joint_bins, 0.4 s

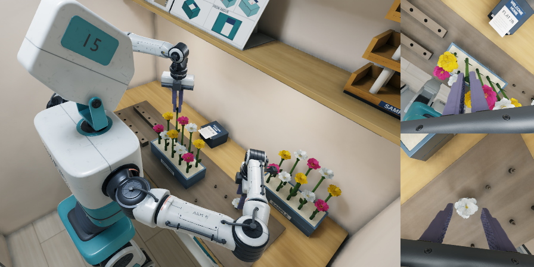R joints 98 67 -104 103 92 -83 84, 444 -360 85, 0 0 -100, -74 -67 0, 58. L joints 127 18 -106 85 -55 91 -75, 445 60 298, 0 0 -100, 67 -74 0, 11. Torso joints 397. Base. Camera -105 -582 945, 55 49 -68, 72 -69 9

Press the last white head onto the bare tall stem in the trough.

122 127 127 127 124 134 129 116 129 128 129 134 129 126 134 14 128 128 128 128
